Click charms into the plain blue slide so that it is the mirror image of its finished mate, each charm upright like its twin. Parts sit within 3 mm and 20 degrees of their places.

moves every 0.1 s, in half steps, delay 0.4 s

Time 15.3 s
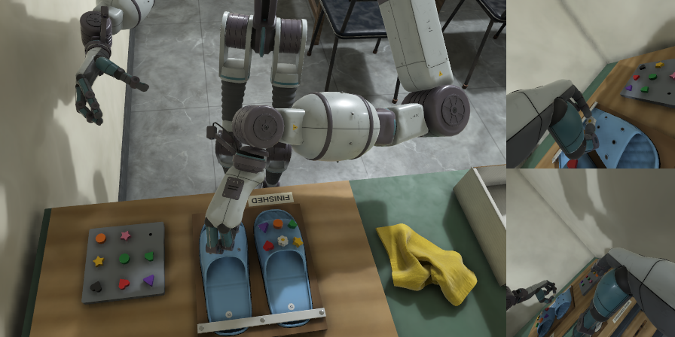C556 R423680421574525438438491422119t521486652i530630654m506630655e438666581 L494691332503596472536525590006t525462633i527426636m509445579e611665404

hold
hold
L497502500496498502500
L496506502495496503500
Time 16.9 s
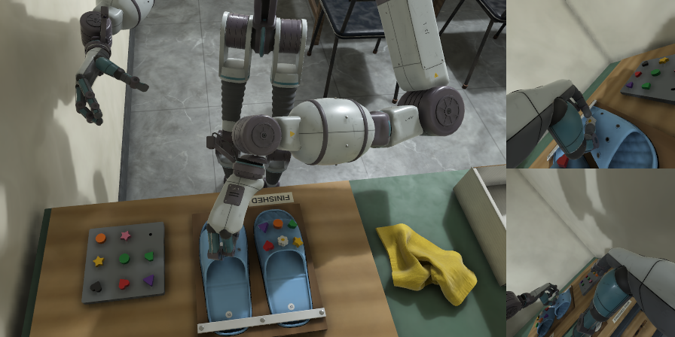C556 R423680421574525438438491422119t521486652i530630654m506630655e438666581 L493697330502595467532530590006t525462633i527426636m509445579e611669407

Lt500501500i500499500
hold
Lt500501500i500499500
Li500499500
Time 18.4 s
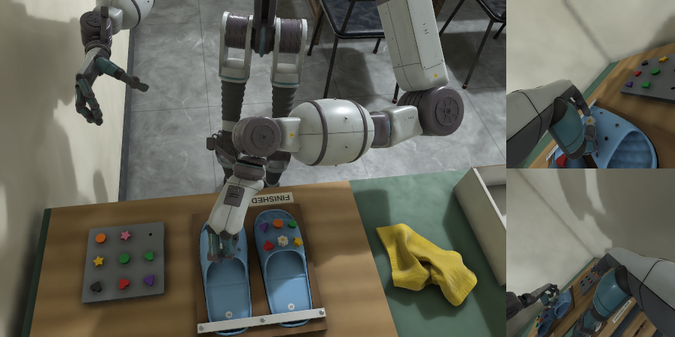C556 R423680421574525438438491422119t521486652i530630654m506630655e438666581 L493698331502595467532530590011t524465633i526420635m509447588e611669408

L496514489496502502500
L498516493
L501520496
L502524494
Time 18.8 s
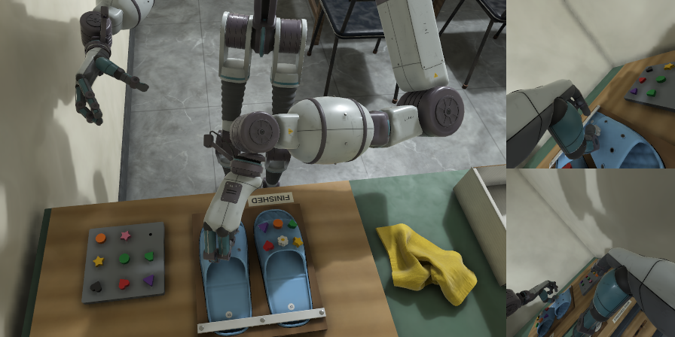C556 R423680421574525438438491422119t521486652i530630654m506630655e438666581 L492693328500593463532535588010t524464633i526420635m509446592e609668406

L502530491t500501502
L501534488t501502504
L503532487t501503504
Lt502505505
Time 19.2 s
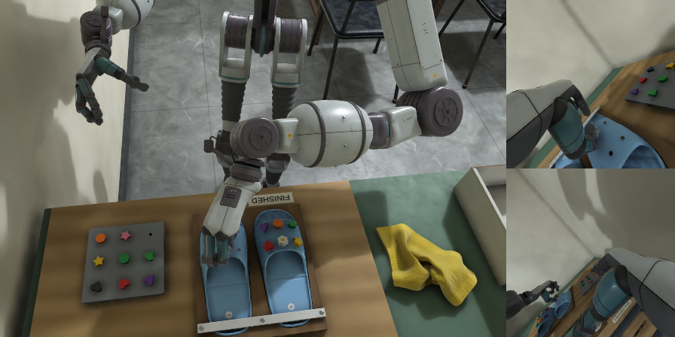C556 R423680421574525438438491422119t521486652i530630654m506630655e438666581 L491695327499592461532537587009t524462631i526420635m509445593e609669407

Lt502506506
Lt502507508
Lt503508509
L502512491t503510509i500499500
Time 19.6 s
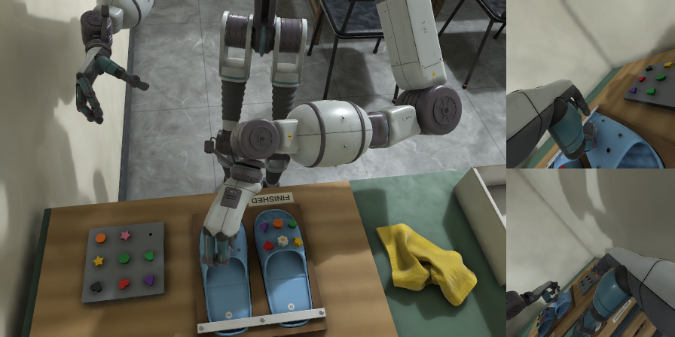C556 R423680422574525438438491422119t521486652i530630654m506630655e438666581 L491696327499592462532537587006t523460629i526420635m509445593e609669407

L500482500t503511509e502494494
L493464505t502512508e500488487
L487458510500502500500t501510505
L466470517504506498500t499499498
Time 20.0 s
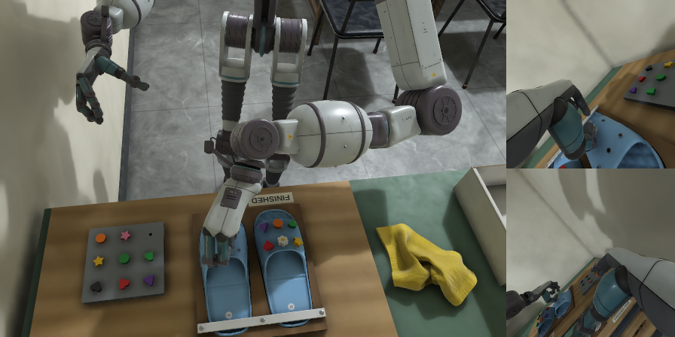C556 R423680422574525438438491422119t521486652i530630654m506630655e438666581 L491696327499592462532536587007t523460629i526420635m509445593e609669407

L437488519510512497500t499494495
L410502518515516497500t499494495e432496464
L396506515520518498500e421492458
L392506517521520496500e415488459
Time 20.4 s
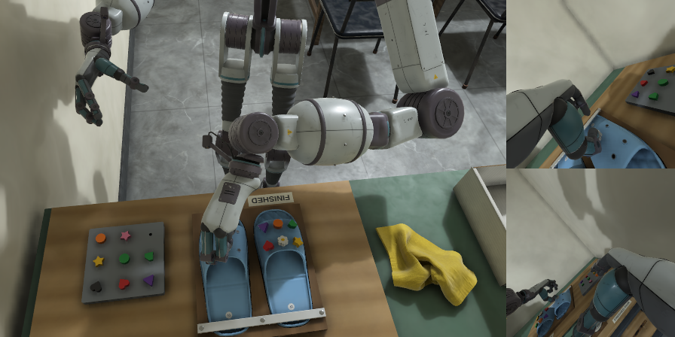C556 R423680420574525438438491422119t521486652i530630654m506630655e438666581 L490691327499593462533536587018t526471638i526419635m509445593e609668405

L393506520521520496500e412488466
L391502521520520498500e411486468
L391506521520520498500e410486472
L393510520520520498500e410486475
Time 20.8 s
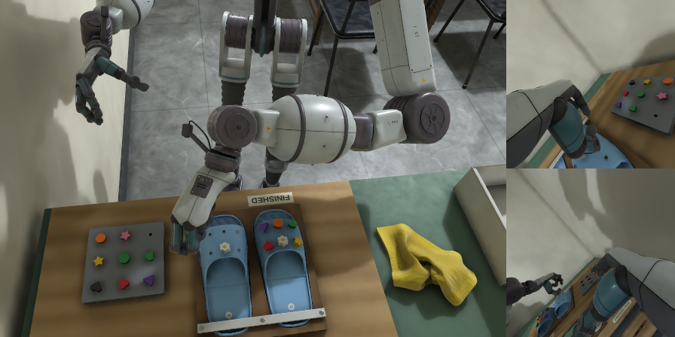C556 R423680421574525438438491422119t521486652i530630654m506630655e438666581 L474690331498596471542527587013t525466633i526419635m509445593e597667398

L395508517520520498500e409484479
L402520517517516498500e415490489
L414536516513512500500e424498499
L429550516
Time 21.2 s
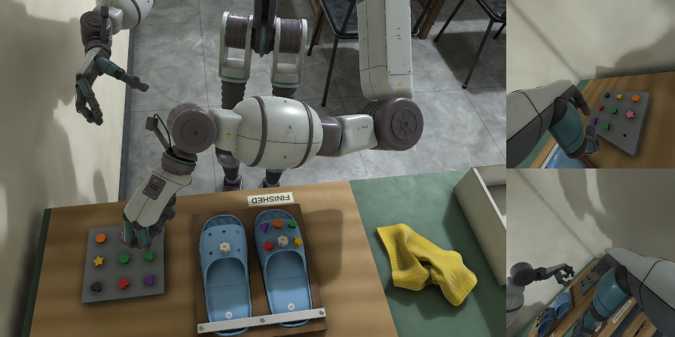C556 R423680421574525438438491422119t521486652i530630654m506630655e438666581 L452691336498599485554514583013t525466633i526419635m509445593e578664391

L444560512502502501500
L459558511
L472546506
L486526502499500502500
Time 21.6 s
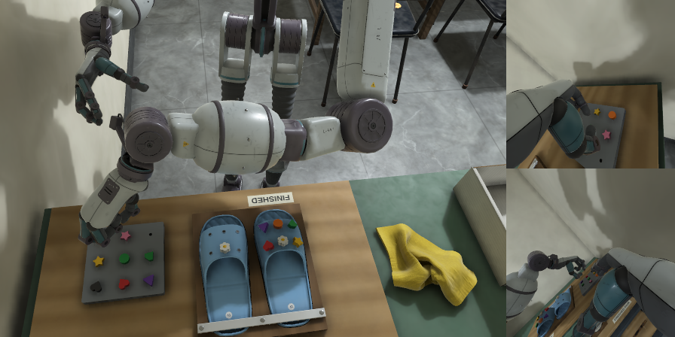C556 R423680421574525438438491422119t521486652i530630654m506630655e438666581 L432695340499600497564503577013t525465633i526419635m509445593e560661388

L494512501
hold
hold
hold
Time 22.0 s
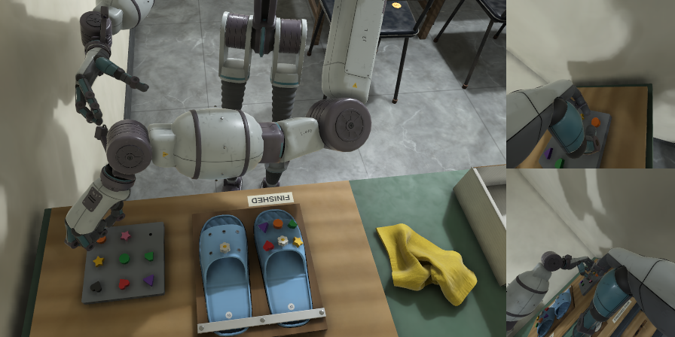C556 R423680421574525438438491422119t521486652i530630654m506630655e438666581 L423705342499600498564502576013t525465633i526419635m509445593e552664392

hold
L498510496
L498520493
L498524493
L498522493
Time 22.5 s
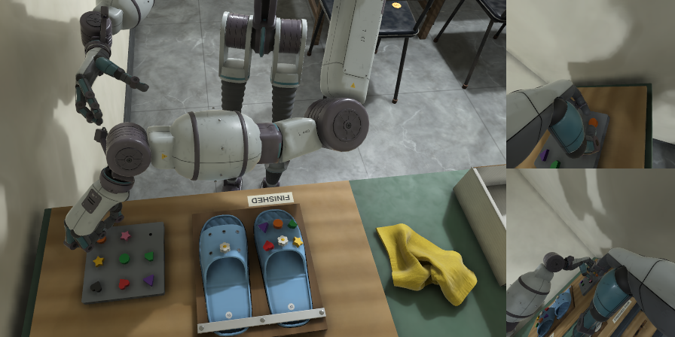C556 R423680421574525438438491422119t521486652i530630654m506630655e438666581 L422707342498600498565503576013t525465633i526419635m509445593e551665392

L498516496
L500514497
hold
hold
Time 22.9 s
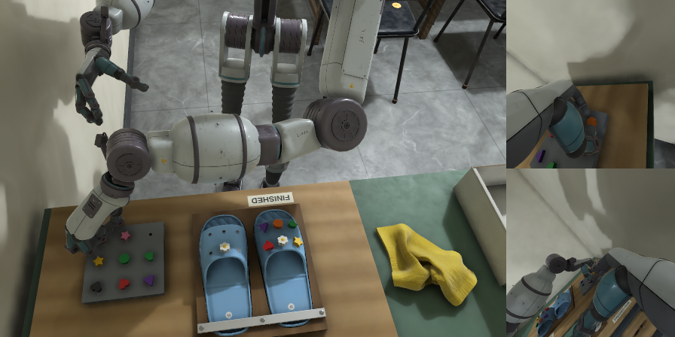C556 R423680421574525438438491422119t521486652i530630654m506630655e438666581 L422710341498600498565503576013t525465633i526419635m509445593e551666393

hold
hold
Lt500501500i500501500
Lt499497500i500505500
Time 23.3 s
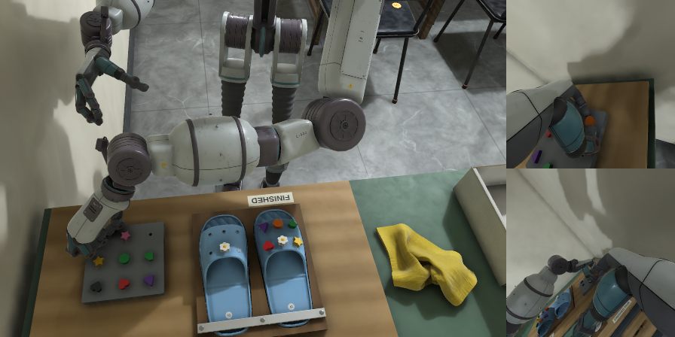C556 R423680421574525438438491422119t521486652i530630654m506630655e438666581 L422712340498600498565503576013t525465633i526419635m509445593e550666394

L501500498
Lt500496500i501505500
Lt500497500i500505500
Lt500501500i500501500
Lt500499499i500502499m500500498
Lt501496498i501503498m500501496
Li501504498
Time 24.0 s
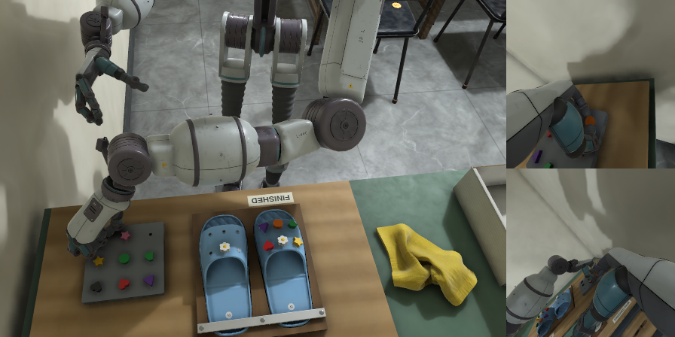C556 R423680421574525438438491422119t521486652i530630654m506630655e438666581 L422712340498600498565503576007t524463633i526424635m509445593e550666394

Lt501494498i501506498m500500496
Lm500500496
Lm500500496
Lm500500496
Lm500500496
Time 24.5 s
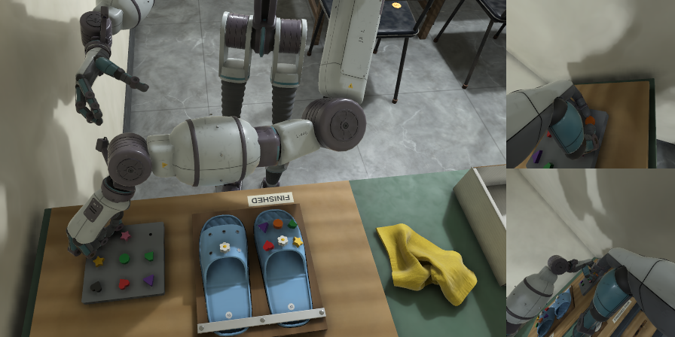C556 R423680421574525438438491422119t521486652i530630654m506630655e438666581 L422712340498600498565503576006t524462633i527425635m509446589e550666394

Lm500500496
hold
Lm500499497
L500490500
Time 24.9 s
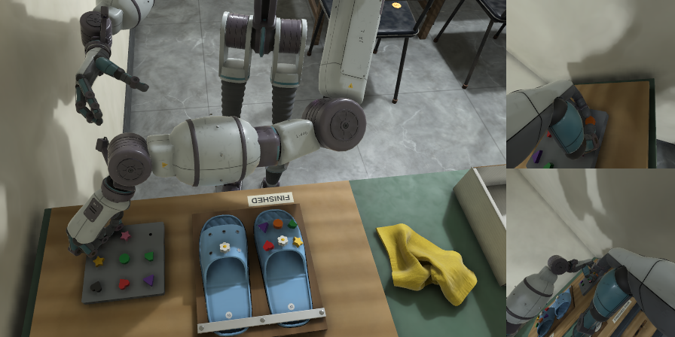C556 R423680421574525438438491422119t521486652i530630654m506630655e438666581 L422712340498600498565503576006t524462633i527426635m509446584e550666394

L500476500
L500454500e502480481
L504438501
L527428501
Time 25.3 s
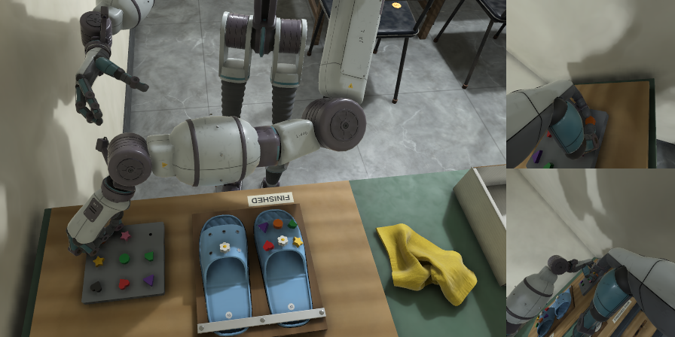C556 R423680421574525438438491422119t521486652i530630654m506630655e438666581 L422712340498600498565503576006t524462633i527426635m509446580e550666394

L556434503498500499500t500494498i501505498m500499500
L586454504495500496500
L605478506495500496500e596500497
L613492505495500496500e609502504
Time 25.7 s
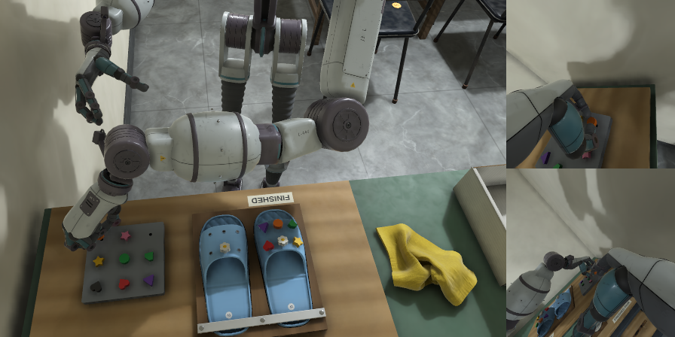C556 R423680421574525438438491422119t521486652i530630654m506630655e438666581 L422704340498600498565503576005t524462633i527426635m509445579e551663391

L613494505492500497500e611500508
L615494506492500497500
L615496506494500495500
L615494506495500496500
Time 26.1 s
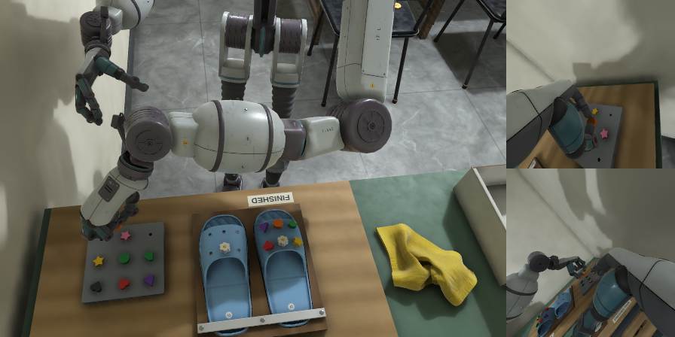C556 R423680421574525438438491422119t521486652i530630654m506630655e438666581 L437694341499600495565505576006t524461633i527426635m509444579e565662389

L613494505495500496500e607488523
L614494503494500495500e607482526
L610496505494500495500e603480530
L596508504495500496500e588486534
